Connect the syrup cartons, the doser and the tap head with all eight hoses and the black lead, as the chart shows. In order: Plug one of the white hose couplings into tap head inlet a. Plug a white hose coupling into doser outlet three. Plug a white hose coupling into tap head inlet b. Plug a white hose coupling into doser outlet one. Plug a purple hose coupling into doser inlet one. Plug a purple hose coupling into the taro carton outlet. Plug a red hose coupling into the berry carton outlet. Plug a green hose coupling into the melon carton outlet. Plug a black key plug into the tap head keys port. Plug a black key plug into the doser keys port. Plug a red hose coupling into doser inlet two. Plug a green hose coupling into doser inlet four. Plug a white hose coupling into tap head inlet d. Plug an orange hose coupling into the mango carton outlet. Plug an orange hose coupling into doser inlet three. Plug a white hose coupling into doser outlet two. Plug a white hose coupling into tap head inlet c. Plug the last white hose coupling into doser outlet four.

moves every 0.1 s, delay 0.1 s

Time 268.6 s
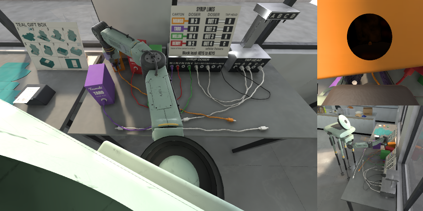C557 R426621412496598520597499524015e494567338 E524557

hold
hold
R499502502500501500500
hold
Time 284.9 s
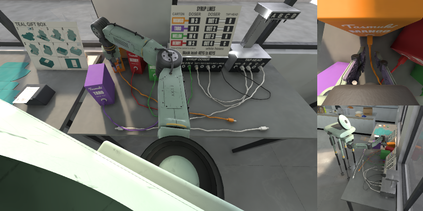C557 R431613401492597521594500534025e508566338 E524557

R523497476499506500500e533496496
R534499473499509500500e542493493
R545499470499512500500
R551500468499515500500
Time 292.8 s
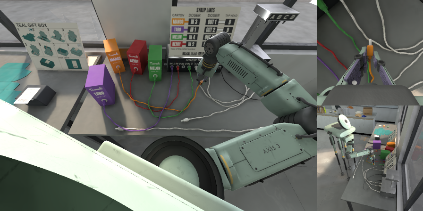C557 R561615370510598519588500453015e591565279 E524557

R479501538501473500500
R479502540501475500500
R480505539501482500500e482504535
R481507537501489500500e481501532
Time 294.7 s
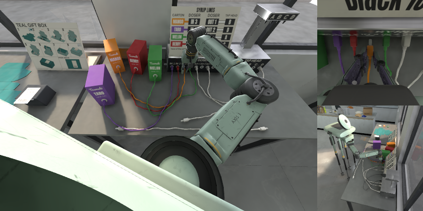C557 R545622403500597524600500498015e577571304 E524557

R500500505
R500500505
R500500505
R500500505
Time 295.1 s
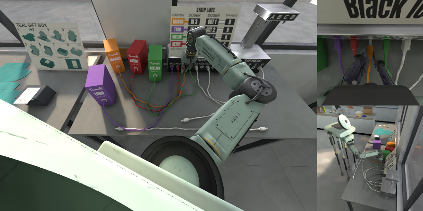C557 R545622405500597525600501498015e576571305 E524557

R500500505
R500500506
R500500507
R500500507502501499500
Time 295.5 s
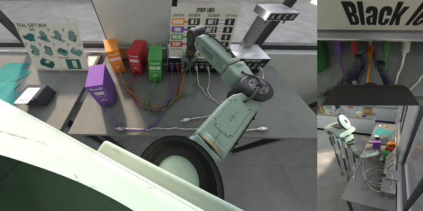C557 R545622407500597524600501498015e574571307 E524557

R500500506
R500500508502500500500
R500500509
R499500511503500500500
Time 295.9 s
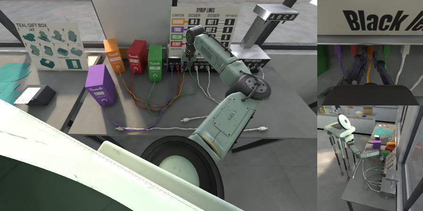C557 R545622408501597524600500498015e574571308 E524557

hold
R499500507
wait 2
R500500505502500500500
R501500502501500500500
R501500500
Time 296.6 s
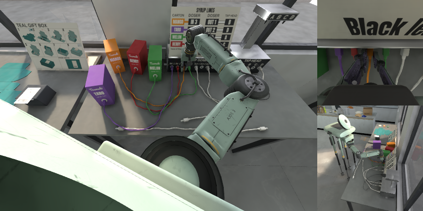C557 R545622409501597524600500498015e573571309 E524557

R500500498e503496496
R500500498
hold
hold
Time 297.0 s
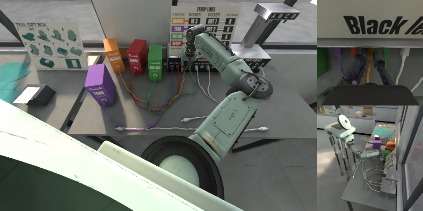C557 R545621408501597526600500498015e574570308 E524557

R500500500500500500500
hold
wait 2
R500500499500500500510
hold
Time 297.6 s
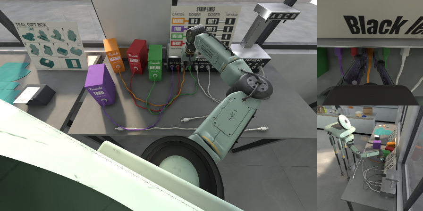C557 R545621409501597526600500498015e574570308 E524557

hold
hold
hold
hold
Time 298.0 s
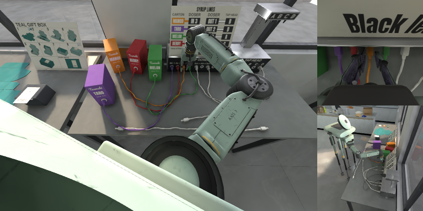C557 R545621408501597526600500498025e574570308 E524557

R500494497
R500487491
R500483480499500501500
R500483469
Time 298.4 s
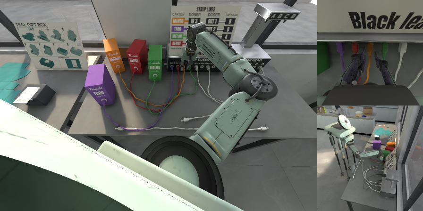C557 R545618406501597526600500498025e575569306 E524557

R500487462500496500500e520493472
R499493458500492500500e521496468
R498498456499486500500e520500466
R498500455498479500500e519505465
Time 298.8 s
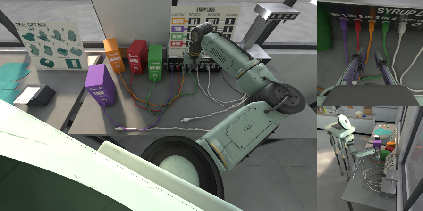C557 R545613389498597526600500506025e584566294 E524557

R499501455498474500500e517509466
R499502455499471500500e515511466
R498502456499470500500e513510466
R498502456498469500500
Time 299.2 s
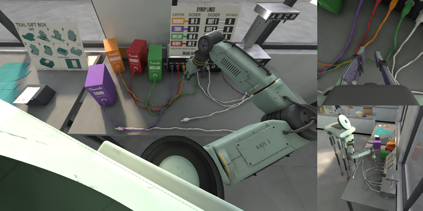C557 R544613367489597522587499549025e593570275 E524557

R498502457498470500500
R498503456499469500500
R497503456499469500500e506510471
R497504456498469500500
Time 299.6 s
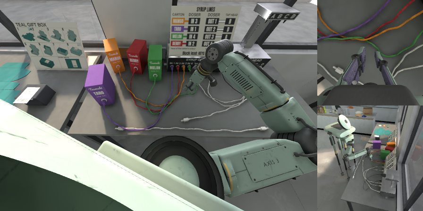C557 R543614350482597515561499579025e595575265 E524557

R498505457498470500500
R498506457499470500500
R497507457499470500500e501511474
R497508459499471499500
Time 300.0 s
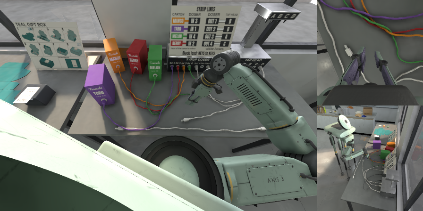C557 R542616331478597505520499598025e596580252 E524557

R498509463499475499500e499504478
R498509469499479500500e499492478
R498507478499485500500e500489482
R499505488499492500500e500498491
